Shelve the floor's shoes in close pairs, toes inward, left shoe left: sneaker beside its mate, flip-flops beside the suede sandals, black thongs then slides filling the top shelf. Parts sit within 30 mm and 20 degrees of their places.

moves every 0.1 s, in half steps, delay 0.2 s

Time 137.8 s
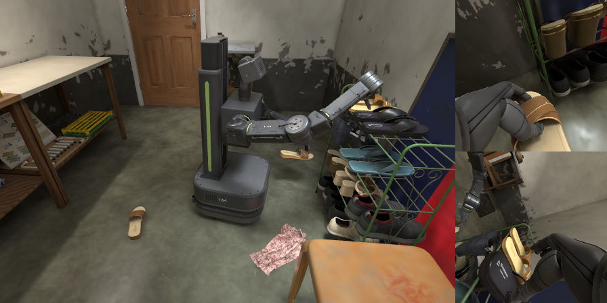C532 R646591504556579525505466594079t513493604i518585606m503586605r489586602l477585587e564605461 L627720598492594468401489495030t514481604i517435605m503442604r490441602l477431591e561669671

B435498437
B432498435
R498498501 B431499434
B430499433
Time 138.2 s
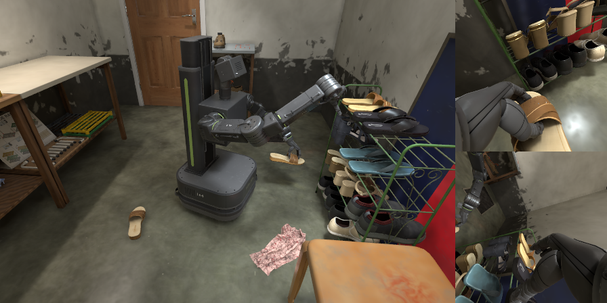C532 R608591488559579515522466591079t513493604i518585606m503586605r489586602l477585587e519605460 L606720584486594470401489512030t514481604i517435605m503442604r490441602l477431591e554669668

B430499433
B432498434
B434498437
B438498440
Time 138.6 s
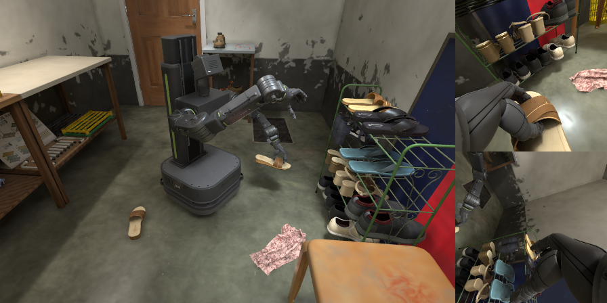C532 R562591479561579503540466585079t513493604i518585606m503586605r489586602l477585587e469605470 L579720573480594473406489532030t514481604i517435605m503442604r490441602l477431591e545669666

B442499444
B448498450
B454498456
B461498463
